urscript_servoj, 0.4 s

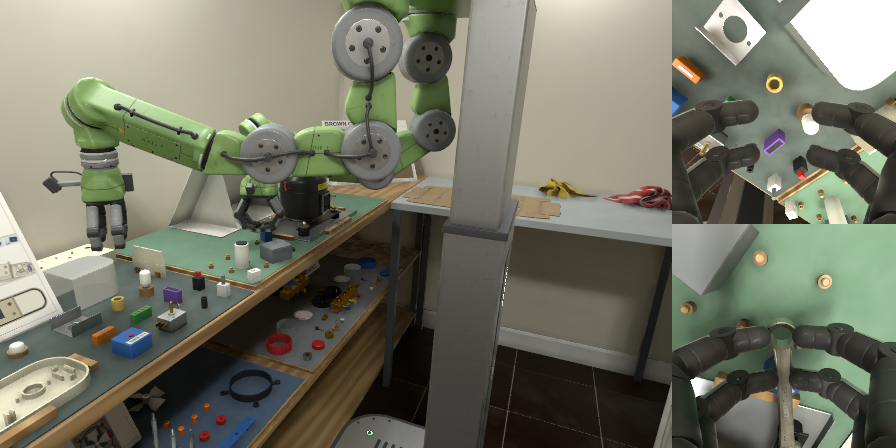R joints -26 -11 53 71 122 150 125, 433 -10 874, -5 5 -100, 94 34 -3, 13, tips 18 -16 130, 18 14 130, -18 11 130, -18 -12 130. L joints 26 -5 79 36 126 142 -126, 495 390 948, 1 -2 -100, 71 -71 3, 35, tips 18 26 131, 18 -25 131, -18 -26 131, -18 25 130. Torso joints 721. Base. Camera -211 956 1248, 39 -87 -29, -91 -41 2
servoj([-0.4475, -0.1896, 0.9220, 1.2345, 2.1274, 2.6253, 2.1889]) # right
rq_move(228) # right
set_thumb([0.018, -0.016, 0.130]) # right
set_index([0.018, 0.014, 0.130]) # right
set_middle([-0.018, 0.011, 0.130]) # right
set_ring([-0.018, -0.012, 0.130]) # right
servoj([0.4485, -0.0869, 1.3818, 0.6292, 2.1979, 2.4844, -2.1983]) # left
rq_move(184) # left
set_thumb([0.018, 0.026, 0.131]) # left
set_index([0.018, -0.025, 0.131]) # left
set_middle([-0.018, -0.026, 0.131]) # left
set_ring([-0.018, 0.025, 0.130]) # left
set_torso([0.721])
set_base([0.000, 0.000, 0.0000])

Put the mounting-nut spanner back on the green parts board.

servoj([-0.4386, -0.1203, 0.8672, 1.2204, 2.1363, 2.6176, 2.2836]) # right
rq_move(255) # right
set_thumb([0.019, -0.006, 0.124]) # right
set_index([0.020, -0.001, 0.121]) # right
set_middle([-0.016, -0.004, 0.120]) # right
set_ring([-0.016, 0.004, 0.121]) # right
servoj([0.4480, -0.0838, 1.3789, 0.6277, 2.1985, 2.4835, -2.1971]) # left
rq_move(183) # left
set_middle([-0.018, -0.026, 0.130]) # left
set_ring([-0.018, 0.025, 0.131]) # left
set_base([0.000, 0.000, 0.0002])
